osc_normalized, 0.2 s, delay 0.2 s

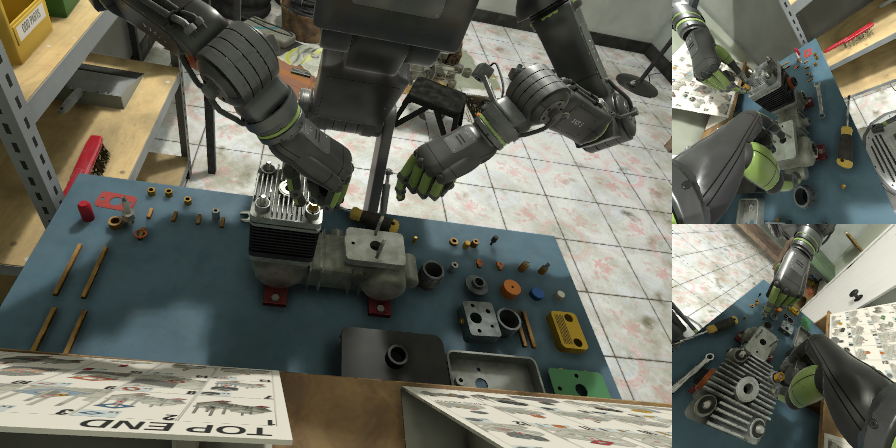R 466 -112 225, 0 0 -100, 0 100 0, 10, tips 15 29 124, 15 65 125, 6 43 72, -10 40 66, -22 40 59. L 371 73 182, 0 0 -100, -31 95 0, 39, tips 15 -10 124, 15 -84 125, 7 -43 74, -10 -40 66, -21 -39 60. Base. Camera 892 -154 662, -66 13 -74, -1 98 18

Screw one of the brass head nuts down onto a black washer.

[-0.003, 0.006, -0.002, 0.003, 0.005, 0.556, 0.80, 0.000, 0.000, 0.000, 0.000, 0.000, 0.000, 0.000, 0.000, 0.000, 0.000, 0.000, 0.000, 0.000, 0.000, 0.000, 0.000, 0.000, 0.000, 0.000, 0.000, 0.000, 0.18, 0.000, 0.000, 0.000, 0.000, 0.000, 0.000, 0.000, 0.000, 0.000, 0.000, 0.000, 0.000, 0.000, 0.000, 0.000, 0.000, 0.000, 0.000]
